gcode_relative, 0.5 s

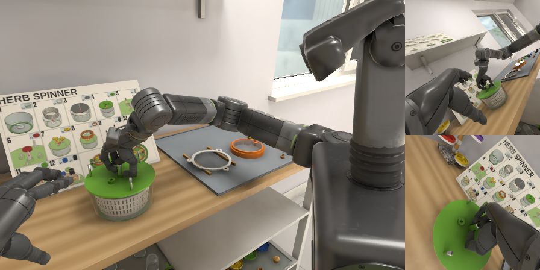R 572 -96 92, 0 -3 -100, 99 -13 1, 13, tips 17 27 107, 18 65 108, 7 45 62, -10 43 56, -22 42 51. L 503 158 181, 15 -75 -64, -12 63 -77, 96, tips 15 12 123, 21 -106 124, 4 -106 125, -13 -107 122, -28 -104 102. Base. Camera 182 385 467, 30 -86 -40, -94 -34 2

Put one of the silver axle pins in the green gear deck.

T1 G91 G1 X0.5 Y0.1 Z30.4 A0.0 B0.0 C0.0 S14.1
T1 M100 (middle) 0.0 -2.3 9.6
T1 M100 (ring) 0.3 -2.6 8.3
T1 M100 (little) 0.4 -1.9 6.6
